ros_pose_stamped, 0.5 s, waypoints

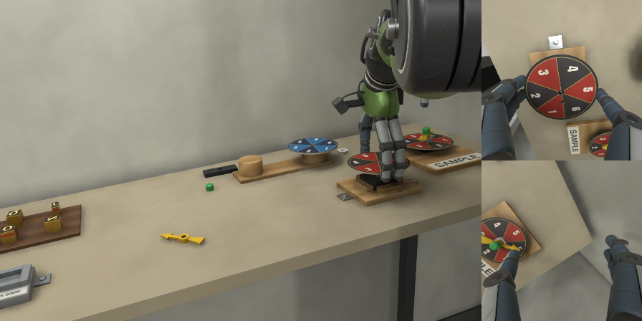R 622 -187 123, 22 0 -98, 89 -40 20, 126, tips 0 -75 146, 12 74 147, -12 74 147. L 404 69 60, 1 0 -100, 98 -19 1, 103, tips 0 60 146, 12 -60 147, -12 -60 147. Camera -224 502 352, 90 -25 -35, -30 -95 -9
right_pose: {position: {x: 0.6220, y: -0.1867, z: 0.1234}, orientation: {x: 0.833, y: 0.543, z: 0.092, w: 0.059}}
right_gripper: {position: 0.1261}
right_thumb: {thumb_x: 0.0000, thumb_y: -0.0749, thumb_z: 0.1456}
right_index: {index_x: 0.0115, index_y: 0.0736, index_z: 0.1467}
right_middle: {middle_x: -0.0115, middle_y: 0.0736, middle_z: 0.1467}
left_pose: {position: {x: 0.4042, y: 0.0689, z: 0.0598}, orientation: {x: 0.773, y: 0.635, z: 0.002, w: 0.002}}
left_gripper: {position: 0.1027}
left_thumb: {thumb_x: 0.0000, thumb_y: 0.0601, thumb_z: 0.1458}
left_index: {index_x: 0.0115, index_y: -0.0595, index_z: 0.1470}
left_middle: {middle_x: -0.0115, middle_y: -0.0598, middle_z: 0.1469}

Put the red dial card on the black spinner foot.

right_pose: {position: {x: 0.6223, y: -0.1865, z: 0.1233}, orientation: {x: 0.833, y: 0.543, z: 0.092, w: 0.059}}
left_pose: {position: {x: 0.4043, y: 0.0695, z: 0.0543}, orientation: {x: 0.776, y: 0.631, z: 0.006, w: 0.000}}
left_gripper: {position: 0.0881}
left_thumb: {thumb_x: 0.0000, thumb_y: 0.0523, thumb_z: 0.1475}
left_index: {index_x: 0.0115, index_y: -0.0521, index_z: 0.1480}
left_middle: {middle_x: -0.0115, middle_y: -0.0523, middle_z: 0.1480}
